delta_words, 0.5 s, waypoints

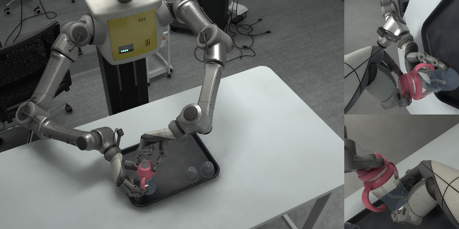R -105 1167 758, 87 44 -20, -22 0 -98, 50, tips 13 15 134, 26 81 135, 7 82 135, -11 47 60. L -97 1065 769, -34 64 -69, 90 2 -43, 28, tips 13 -18 134, 16 -78 136, 7 -48 71, -11 -46 63. Camera 1207, -1 73 68, 100 1 0

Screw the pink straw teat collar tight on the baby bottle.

R right 0 tipaway 0 close 15t503531493i498485497m499484495r500499500 L left 1 down 1 tipaway 0 open 6t499505500i500495500m500500500r500501500
